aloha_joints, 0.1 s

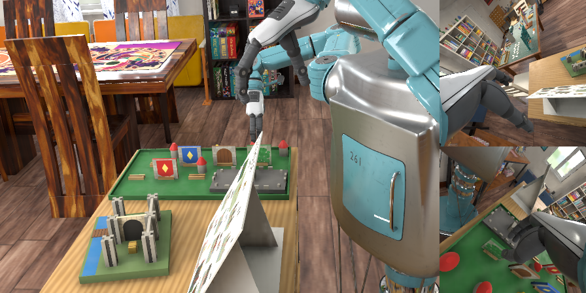R joints 90 140 -97 111 130 -76 -95, 129 -518 105, 1 0 -100, 56 83 1, 29, tips 15 25 124, 21 68 125, 4 69 125. L joints 132 24 -64 94 88 -115 69, 433 99 475, 0 0 -100, -100 0 0, 96, tips 15 12 123, 21 -106 124, 4 -106 125. Torso joints 280. Base. Camera 859 812 734, -38 -84 -40, -89 44 -8
[2.297, 0.417, -1.110, 1.643, 1.538, -2.008, 1.205, 1.00, 0.015, 0.012, 0.123, 0.021, -0.106, 0.124, 0.004, -0.106, 0.125, 1.577, 2.452, -1.698, 1.942, 2.269, -1.326, -1.661, 0.30, 0.015, 0.025, 0.124, 0.021, 0.068, 0.125, 0.004, 0.069, 0.125, 0.280, 0.000, 0.000, 0.000]

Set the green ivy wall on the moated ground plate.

[2.298, 0.417, -1.110, 1.644, 1.538, -2.008, 1.205, 1.00, 0.015, 0.012, 0.123, 0.021, -0.106, 0.124, 0.004, -0.106, 0.125, 1.579, 2.445, -1.714, 1.938, 2.261, -1.320, -1.664, 0.31, 0.015, 0.024, 0.124, 0.021, 0.068, 0.125, 0.004, 0.070, 0.125, 0.280, 0.000, 0.000, 0.000]
